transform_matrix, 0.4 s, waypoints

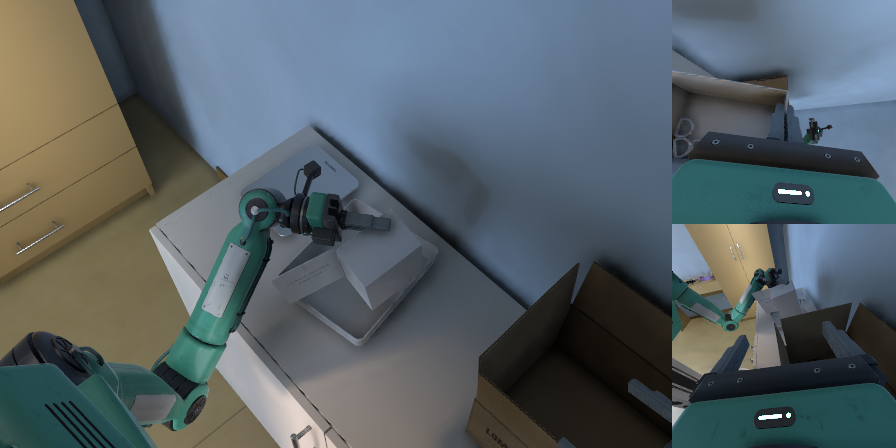R 576 -226 1161, 8 95 -30, 100 -8 1, 110. L 630 223 1045, 61 -80 1, -23 -17 96, 2. Camera 176 -269 1987, 34 47 -81, 76 -65 -5
right matrix: 0.012 0.997 0.078 0.576 0.296 -0.078 0.952 -0.226 0.955 0.012 -0.296 1.161; gripper: 0.110
left matrix: 0.761 -0.232 0.606 0.630 0.582 -0.169 -0.795 0.223 0.287 0.958 0.006 1.045; gripper: 0.002

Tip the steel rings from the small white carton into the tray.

right matrix: 0.011 0.997 0.079 0.575 0.296 -0.078 0.952 -0.226 0.955 0.013 -0.296 1.161
left matrix: 0.803 -0.037 0.595 0.647 0.596 0.068 -0.800 0.270 -0.011 0.997 0.077 1.029; gripper: 0.001
